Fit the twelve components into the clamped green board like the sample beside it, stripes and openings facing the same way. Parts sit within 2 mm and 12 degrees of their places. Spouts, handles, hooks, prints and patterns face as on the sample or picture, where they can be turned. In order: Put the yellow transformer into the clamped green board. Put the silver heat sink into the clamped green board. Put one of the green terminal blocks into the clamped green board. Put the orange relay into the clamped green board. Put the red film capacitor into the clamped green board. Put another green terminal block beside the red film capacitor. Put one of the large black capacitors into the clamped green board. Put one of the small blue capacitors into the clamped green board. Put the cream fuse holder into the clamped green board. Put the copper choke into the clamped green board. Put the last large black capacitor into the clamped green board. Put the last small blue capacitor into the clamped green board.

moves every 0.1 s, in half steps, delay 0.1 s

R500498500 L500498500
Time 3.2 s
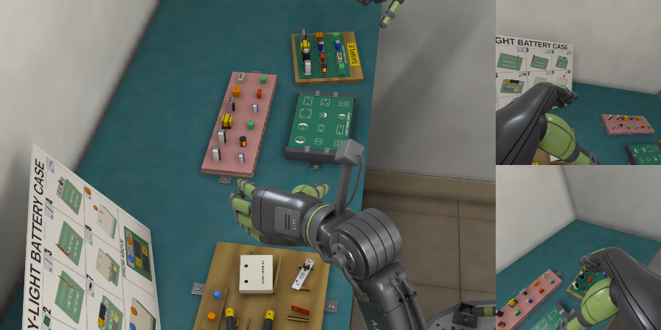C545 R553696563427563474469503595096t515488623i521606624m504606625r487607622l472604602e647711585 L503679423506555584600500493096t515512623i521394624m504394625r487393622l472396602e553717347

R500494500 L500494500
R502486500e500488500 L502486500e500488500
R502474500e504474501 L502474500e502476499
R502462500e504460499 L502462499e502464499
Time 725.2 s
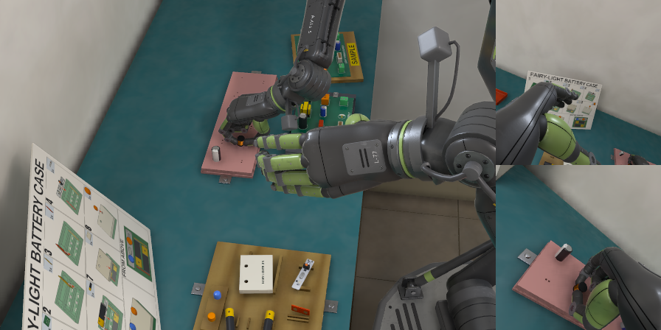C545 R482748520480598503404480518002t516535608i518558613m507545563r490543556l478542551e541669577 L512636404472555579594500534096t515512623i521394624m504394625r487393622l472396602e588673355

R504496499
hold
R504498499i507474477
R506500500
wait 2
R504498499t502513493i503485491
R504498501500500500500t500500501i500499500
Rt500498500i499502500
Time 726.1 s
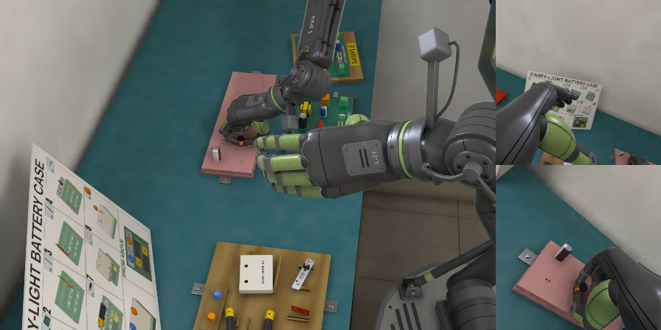C545 R482748520479598503404479518002t516535607i518558612m507545563r490543556l478542551e541669577 L512636404472555579594500534096t515512623i521394624m504394625r487393622l472396602e588674355

Rt500496501i498505500
Rt500492498i498512497m500499503r500499502l500499501
Rt500489497i499513496m500499507r500498505l501497503
R505502503499500496500t500492499i499508496m500498507r500499504l501498505
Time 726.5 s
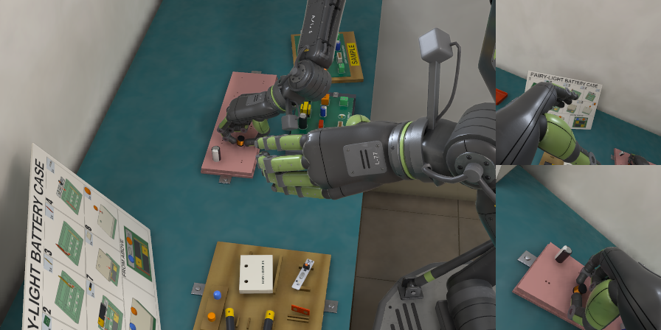C545 R482747519479598502404479518009t516530608i517563612m507545563r490543557l478541551e541669577 L512636404472555579594500534096t515512623i521394624m504394625r487393622l472396602e588674355

R503496503500500494500t501498499i500502498m500499507r500497504
R501490504499500489500t501502500m499500505r500498504
R501484504498500485500l500500502e498478500
R499480504498500483500e498474500
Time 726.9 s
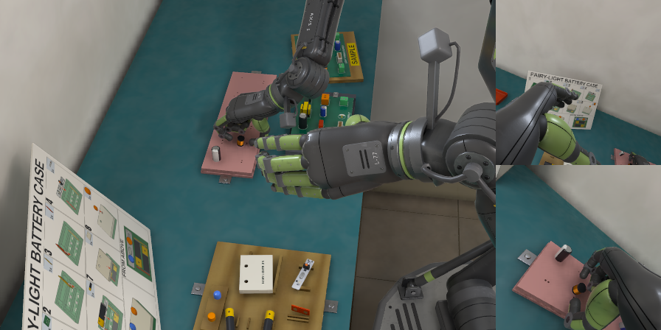C545 R482747520483599502403483518019t517523606i517571608m507543572r490540562l479539556e541668577 L512636404472555579594500534096t515512623i521394624m504394625r487393622l472396602e588674355

R499480504498500483500m500500501r500500502l500500502e498476500
R499482504498500483500e498478500
R501486502498500485500l500500502e498482500
R501488502r500501501
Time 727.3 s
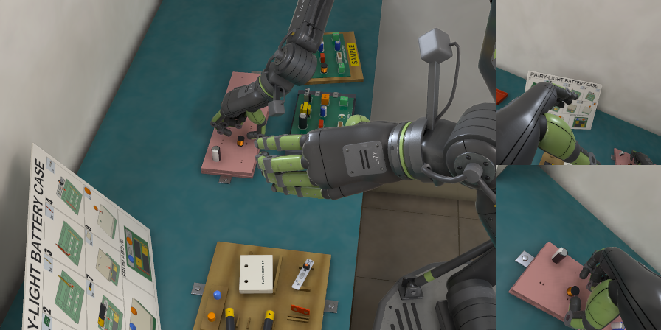C545 R482744520494600500402494518018t517524606i517570608m506543574r490539565l478539558e541663578 L512636404472555579594500534096t515512623i521394624m504394625r487393622l472396602e588674355

R501494502499500498500
hold
hold
hold
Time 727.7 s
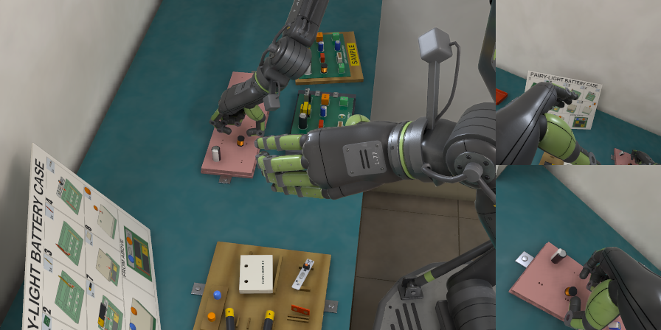C545 R482742520499600499402500518018t517524606i517570608m506543574r490540566l478539559e541661578 L512636404472555579594500534096t515512623i521394624m504394625r487393622l472396602e588674355

hold
Rt500499501i500500501
Rt501494509i499507510
Rt502481516i498521516
Rt499472516i499529514
Rt500471508i500523506
Rt498481501
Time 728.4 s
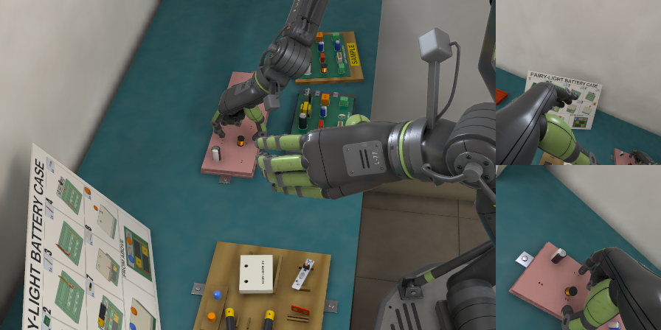C545 R482742520499600499402500518045t518507622i515591624m506543574r490540566l478539559e541662578 L512636404472555579594500534096t515512623i521394624m504394625r487393622l472396602e588674355

Rt498491499i500506499
hold
hold
hold
R502496500t500511501i500489501
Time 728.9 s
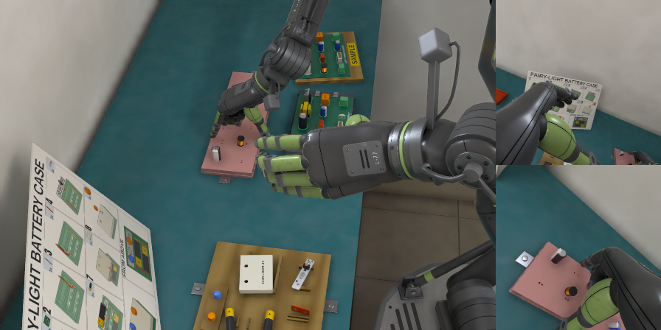C545 R482742520499600499402500518070t515488623i515604624m506543574r490540566l478539559e541662578 L512636404472555579594500534096t515512623i521394624m504394625r487393622l472396602e588674355

R504494501501500502500t500516501i500488501
R504490499500500506500t500515501i500487501
R504488499500500508500t500512500i500489500
R506488500500500506500t500512500i500489500
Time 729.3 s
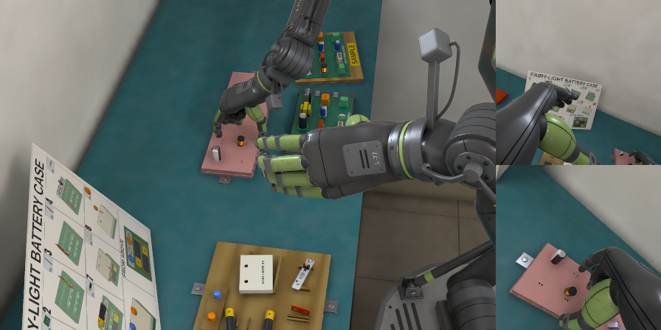C545 R482741520497600500402498518050t515503624i515592626m506543574r490540566l478539559e541661578 L512636404472555579594500534096t515512623i521394624m504394625r487393622l472396602e588674355

R506488501500500506500t500513500i500490500
R504490501500500506500t500511500i500489500
R502492500t500509500i500488500
Rt500508500i500488500
